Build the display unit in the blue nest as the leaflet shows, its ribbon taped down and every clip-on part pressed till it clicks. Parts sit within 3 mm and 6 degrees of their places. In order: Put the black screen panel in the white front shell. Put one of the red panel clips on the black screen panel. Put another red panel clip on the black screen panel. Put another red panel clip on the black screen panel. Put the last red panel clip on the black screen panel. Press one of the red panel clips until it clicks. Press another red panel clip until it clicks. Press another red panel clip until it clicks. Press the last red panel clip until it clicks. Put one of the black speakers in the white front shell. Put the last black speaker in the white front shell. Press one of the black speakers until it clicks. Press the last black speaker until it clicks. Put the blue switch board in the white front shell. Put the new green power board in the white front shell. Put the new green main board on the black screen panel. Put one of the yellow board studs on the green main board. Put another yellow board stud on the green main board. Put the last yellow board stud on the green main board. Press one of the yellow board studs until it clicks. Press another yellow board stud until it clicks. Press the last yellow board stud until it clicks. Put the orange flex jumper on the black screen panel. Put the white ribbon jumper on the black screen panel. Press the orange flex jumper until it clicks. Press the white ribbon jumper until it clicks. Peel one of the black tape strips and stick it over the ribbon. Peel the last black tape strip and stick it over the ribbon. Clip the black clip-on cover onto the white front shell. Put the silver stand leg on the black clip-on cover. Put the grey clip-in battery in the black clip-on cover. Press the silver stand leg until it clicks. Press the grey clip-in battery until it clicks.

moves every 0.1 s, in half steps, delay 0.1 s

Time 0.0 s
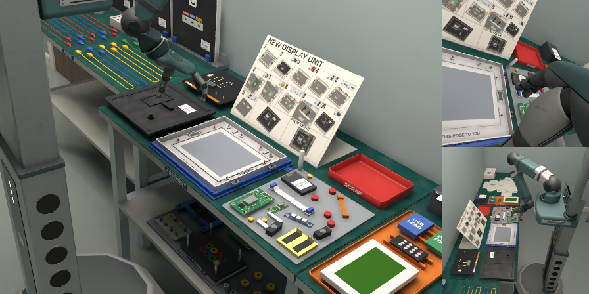C533 R479666577500600500600500500096t515488623i521606624m504606625e493536574

hold
B500500497
B500500489
B500500478
B500500467
B500500457
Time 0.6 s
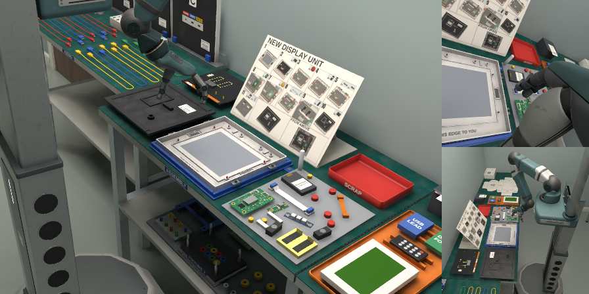C533 R479666573500600500600500494096t515488623i521606624m504606625e493536568

R500500498 B500500448
B500500441
B500500434
B500500429
B500500425
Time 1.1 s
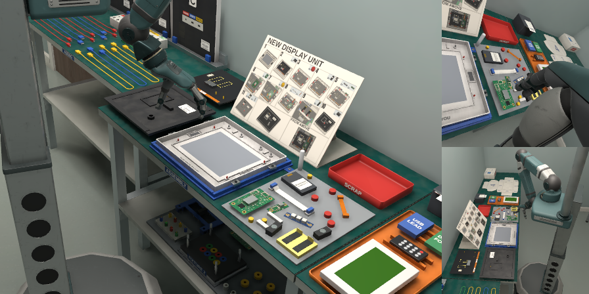C533 R479666553500600500596500471096t515488623i521606624m504606625e491536546

B500500422
B500500421
B500500423
B500500425
B500500428
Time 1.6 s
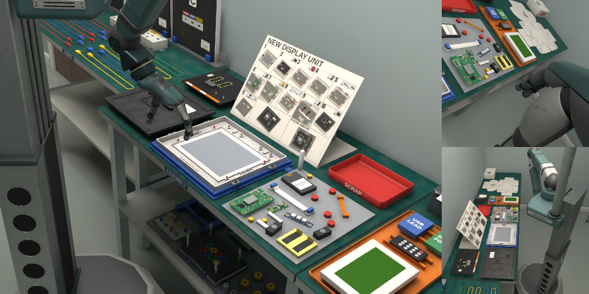C533 R472666530500600500583500444096t515488623i521606624m504606625e481536519

B500500434
B500500441
B500500448
B500500457
B500500467
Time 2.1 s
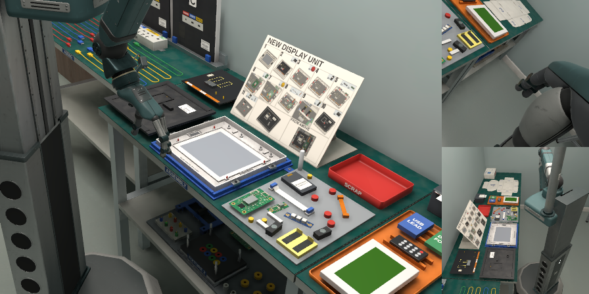C533 R462666515500600500569500427096t515488623i521606624m504606625e469536502

B500500477
B500500488
R502500501 B498500494
B491500489
B481500476
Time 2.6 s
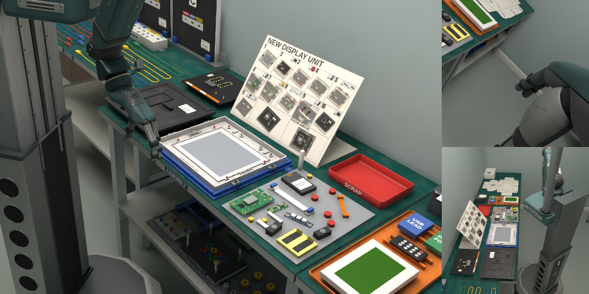C533 R459666512500600500565500424096t515488623i521606624m504606625e464536499

B471501461
R493498499 B463502449
B456502441
B450503435
B446503429
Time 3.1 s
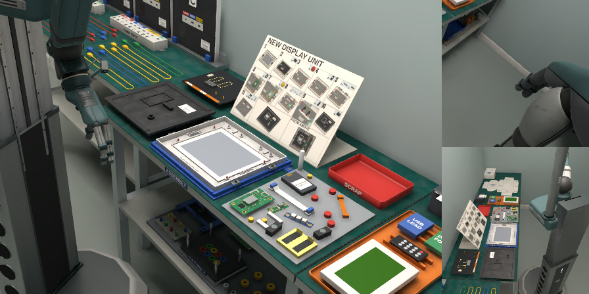C533 R427666508500600500548500412096t515488623i521606624m504606625e430536494

B444504426
B444504426
R500500500 B445504428
B448503433
B454503439
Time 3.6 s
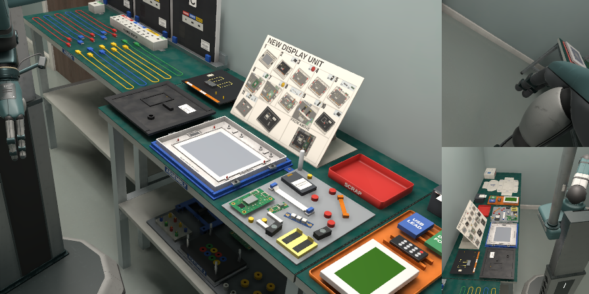C533 R382666514500600500522500403096t515488623i521606624m504606625e381536500

B460502447
R502500498 B468502459
B477501471
B487501484
R504502498
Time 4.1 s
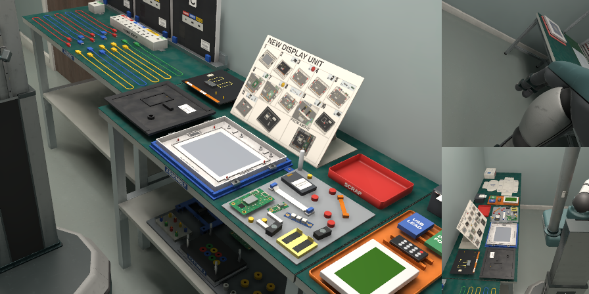C533 R360666522500600500508500400096t515488623i521606624m504606625e357536508

hold
hold
hold
hold
B500500500 E503499
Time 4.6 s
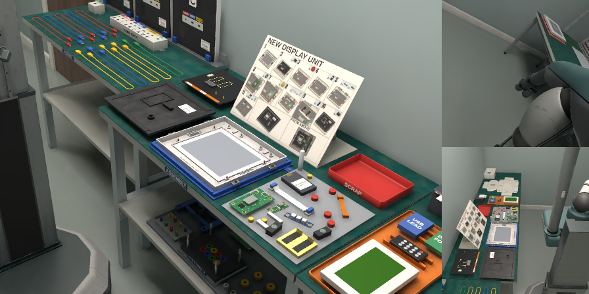C533 R360666522500600500508500400096t515488623i521606624m504606625e358536508

E517497
E541493
E569488
E597484
E622479
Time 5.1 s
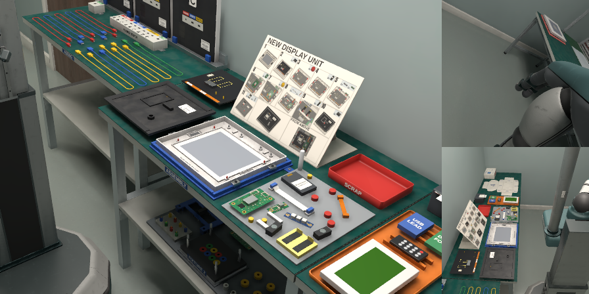C533 R360666522500600500508500400096t515488623i521606624m504606625e358536508

E643476
E657473
E666472
E668471
E664472
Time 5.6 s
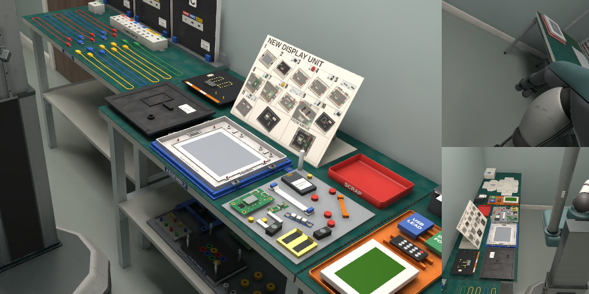C533 R360666522500600500508500400096t515488623i521606624m504606625e358536508

E653474
E636477
E613481
E587485
E557490
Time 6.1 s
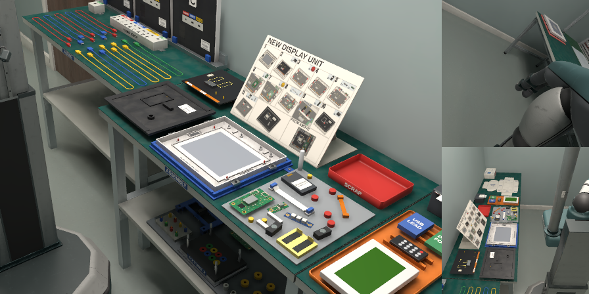C533 R360666522500600500508500400096t515488623i521606624m504606625e358536508

hold
hold
hold
hold
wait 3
R528500482500490500500t500511501i500489501m500488500
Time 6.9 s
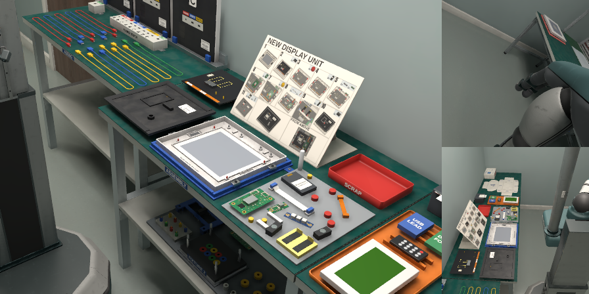C533 R360666522500600500508500400096t515488623i521606624m504606625e358536508

R558498463500480500500
R588494450500470500500t500513501i500487501m500488500
R612488445500466500500t500512500i500489500m500488500
R630480451500464500500t500512500i500489500m500488500
R640474462500464500500t500512500i500490500m500488500
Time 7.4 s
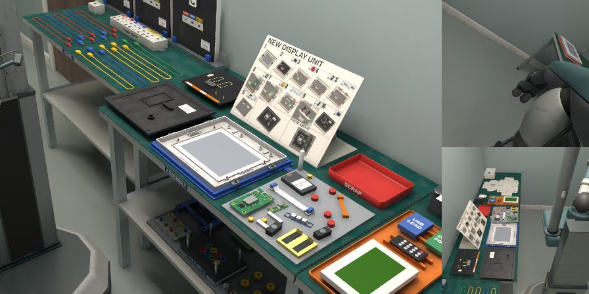C533 R381664510500600500532500405069t515504625i521588626m504589625e378525516

R644468477500464500500t500511500i500489500m500489500
R645462490500466500500t501512499i500493499m500496499
R643458505501468498500t500502500i500496500m500496500
R642454516499468497500t500499500i500498500m500499500
R639450527498468499500t501516497i500487498m500492499
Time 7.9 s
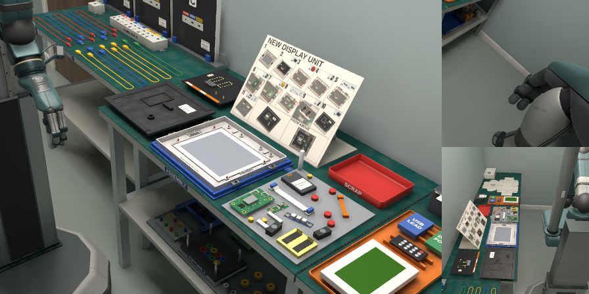C533 R419655506500600501561501421044t516518624i521577625m504578625e396513534

R636448539500470500500t499500500i500499500m500499500
R631444550501472498500t500499500
R625442558501472498500m500502501
R617438570500472500500
R612436579500472500500t500499500
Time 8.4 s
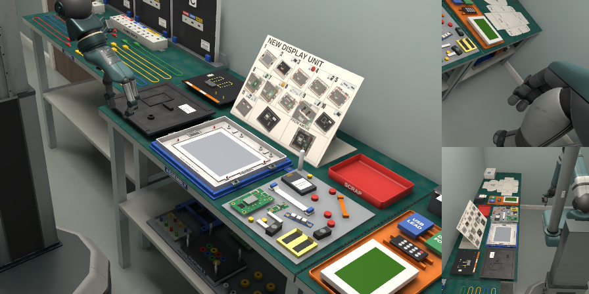C533 R455639518500600500581500441042t515519624i521575625m504576625e405503552

R604434586501474498500
R599432593501474498500
R589430599501474498500
R580430604500476500500
R572428607500476500500
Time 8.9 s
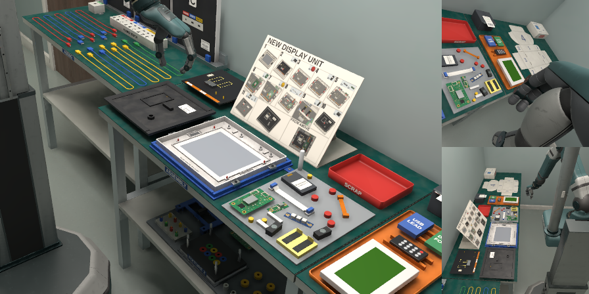C533 R481621542500600500593500463042t515518624i521575625m504576626e406496569

R566426611500476500500
R559426617500476500500
R550426619501476498500
R538428616501478498500
R527434606502480501500
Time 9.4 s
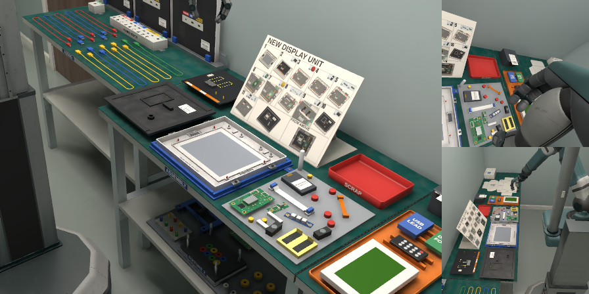C533 R497601572500600499599500486042t515518624i521575625m504576626e402490583

R518448583502484501500
R513464559500490500500
R506484531
R501494512
R500498504501500498500
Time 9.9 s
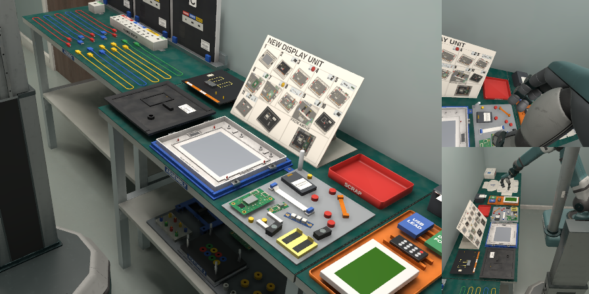C533 R501590587500600500600500496042t515518624i521575625m504576626e399488588

hold
R500500500500500500500
hold
hold
R498504499
R498510499e500510500
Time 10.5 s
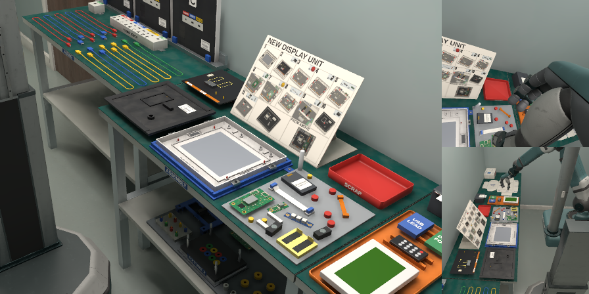C533 R501590588500600500600500496042t515518624i521575625m504576626e400488588

R500516500e500518500
R500522500e500524500
R500526500e500528500
R500534500e500536500
R500540500e500540500
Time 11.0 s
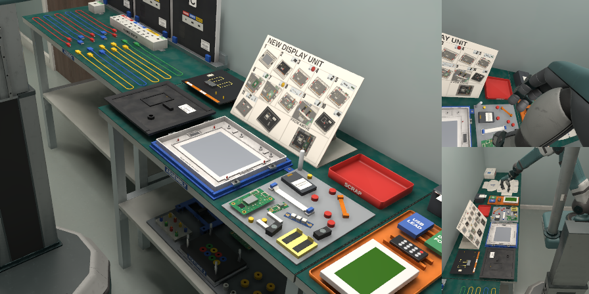C533 R501596588500600500600500496042t515518624i521575625m504576626e400495588

R500546500e502542501
R500550500e504544500
R500546500e503544499
R498542499e500542500
R498542499e500542500
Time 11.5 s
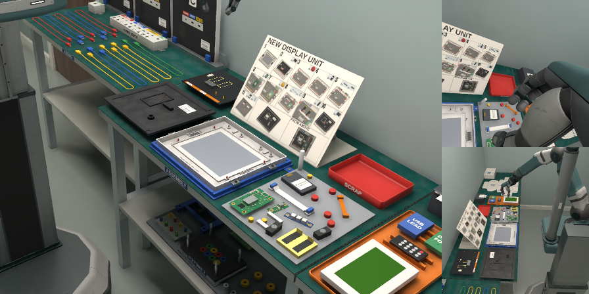C533 R501609588500600500600500496042t515518624i521575625m504576626e400507588

R500542500e500542500
R500542500e500542500
R500542500e500542500
R498542499e500542500
R498540499e500540500
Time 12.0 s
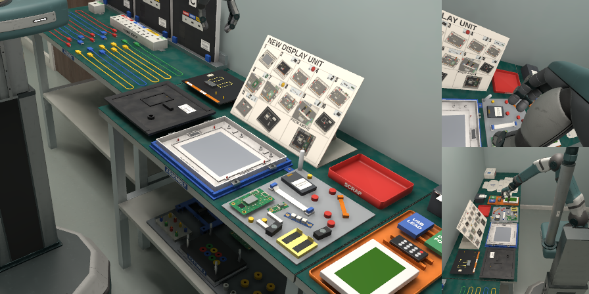C533 R501621588500600500600500496042t515518624i521575625m504576626e400518588

R500536500e500540500
R500540500e500540500
R500540500e500540500
R500540500e500540500
R500538500e500540500
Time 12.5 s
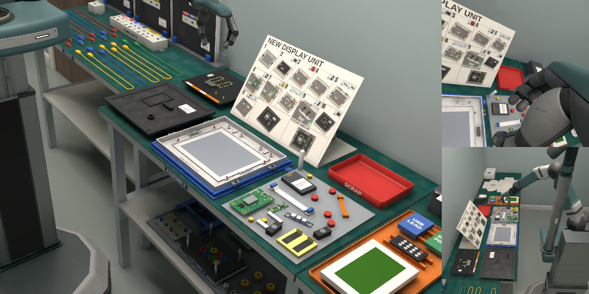C533 R501632588500600500600500496042t515518624i521575625m504576626e400529588

R500538500e500540500
R500542500e500540500
R498542499e500542500
R498540499e498542499
R500542500e500542500
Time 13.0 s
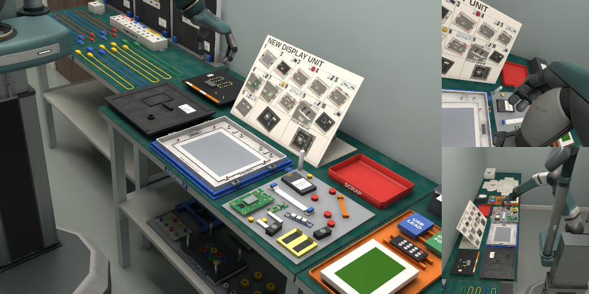C533 R501643588500600500600500496042t515518624i521575625m504576626e400541588

R500540500e500542500
R500542500e500542500
R500540500e500542500
R500542500e500542500
R500544500e500542500
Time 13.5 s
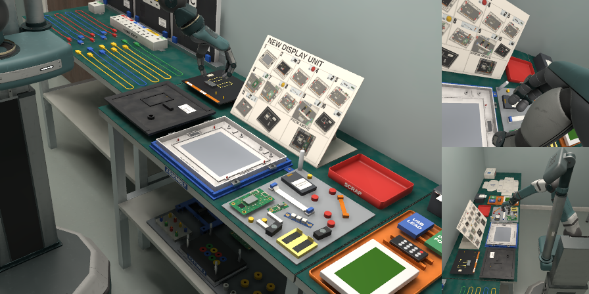C533 R501654588500600500600500496042t515518624i521575625m504576626e400550588

R498540499e500542500
R498540499e498540499
R500540500e500542500
R500542500e502542501
R500542500e500540500
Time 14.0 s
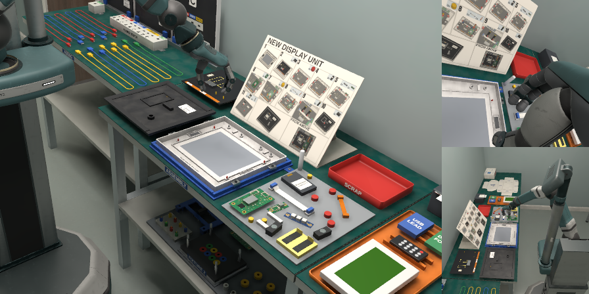C533 R501665588500600500600500496042t515518624i521575625m504576626e400561588

R500538500e500540500
R500538500e500540500
R500538500e500540500
R500540500e500540500
R500540500e500540500
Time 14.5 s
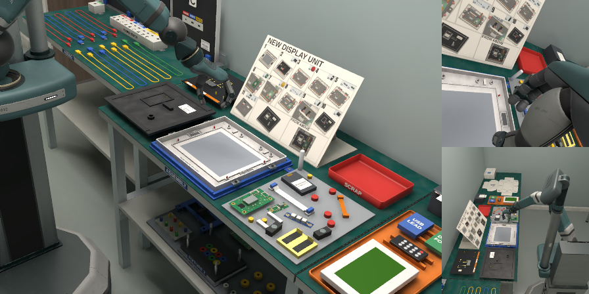C533 R501677588500600500600500496042t515518624i521575625m504576626e400575588

R498540499e500540500
R498538499e500540500
R500534500e498538499
R500528500e496536500
R500522500e496528500
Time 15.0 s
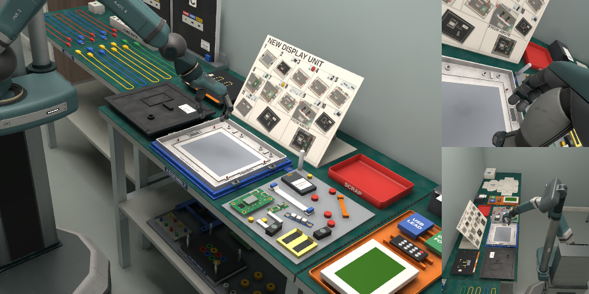C533 R501688588500600500600500496042t515518624i521575625m504576626e400585588

R500514500e498518499
R500508500
hold
hold
hold
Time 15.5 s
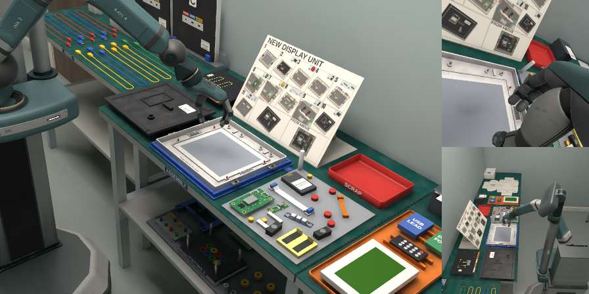C533 R501690588500600500600500496042t515518624i521575625m504576626e400587588

R499500532500494500500
R497500569500486500500
R497500599500480500500
R495500618500476500500
R495500629500474500500
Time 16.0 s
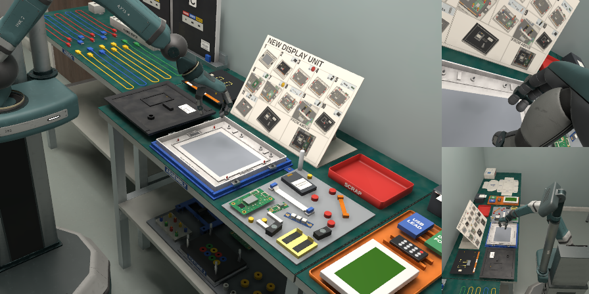C533 R500690607500600499600500510042t515518624i521575625m504576626e400588595

R495500634500474500500
R494502635500476500500
R494502635500476500500
R494500635500476500500
R493500637500476500500
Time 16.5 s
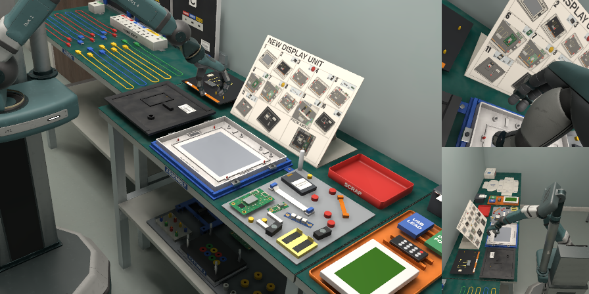C533 R499690643500600499594501533042t515518624i521575625m504576626e402591607

R493500637501478498500
R494500635501478498500
R492500635500478500500
R493502633500480500500
R495508629501482498500
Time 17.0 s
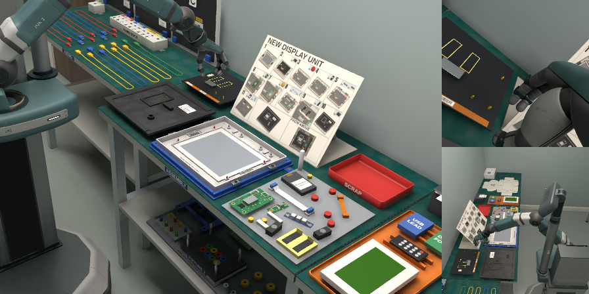C533 R498690679500600498585501552042t515518624i521575625m504576626e406601622

R494520620501484498500
R493544589501488498500
R494566557501492498500
R498568528
R498558510
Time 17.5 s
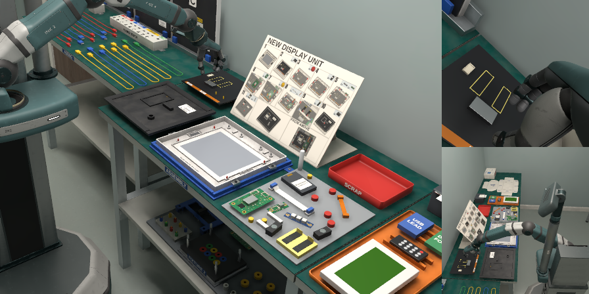C533 R498703700501600498579500561042t515518624i521575625m504576626e411615633

R499534502
hold
hold
R498498499
R501502503
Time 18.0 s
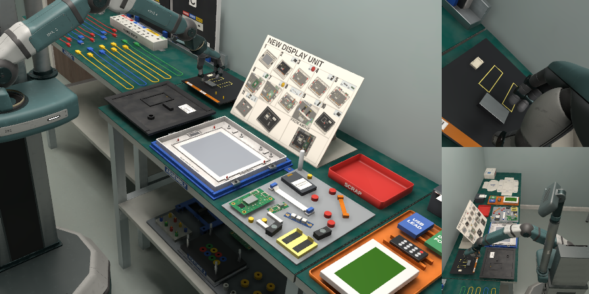C533 R497707700501600498580500561042t515518624i521575625m504576626e411617634

R511518514500500500500
R522534525
R518542519
R506536507
R500520500
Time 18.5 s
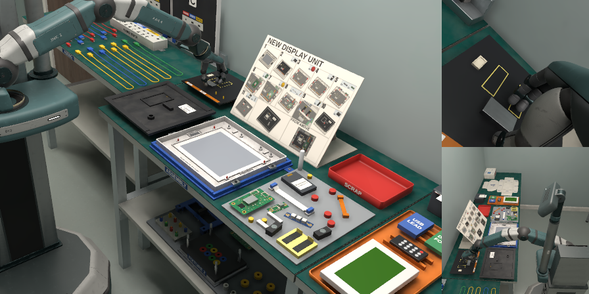C533 R501715704501600498579500561042t515518624i521575625m504576626e415626637

hold
hold
Rt500505500i500495500m500495500
hold
Rm500495500
Rt500504500i500495500m500494500
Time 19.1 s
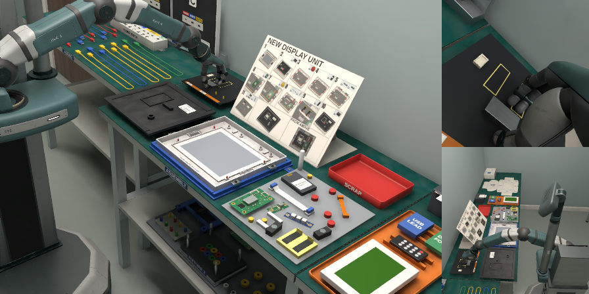C533 R501716704502600499580499561036t515521624i521572625m504571626e415626637

Ri500495500m500495500
Rt500504500i500495500m500494500
Rt500504500i500494500m500494500
Rt500504500i500494500m500494500
Rt500504500i500493500m500497500
